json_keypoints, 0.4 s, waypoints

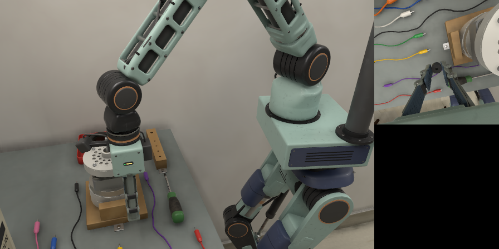R 468 247 104, 0 1 -100, 19 -98 -1, 27. Base. Camera 385 810 642, -6 -86 -51, -100 7 0
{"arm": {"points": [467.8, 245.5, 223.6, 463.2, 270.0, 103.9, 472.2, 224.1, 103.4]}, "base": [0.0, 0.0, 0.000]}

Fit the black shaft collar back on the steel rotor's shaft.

{"arm": {"points": [487.7, 204.5, 336.7, 485.6, 215.8, 216.9, 489.6, 196.2, 216.6]}, "base": [0.1, -0.1, 0.000]}
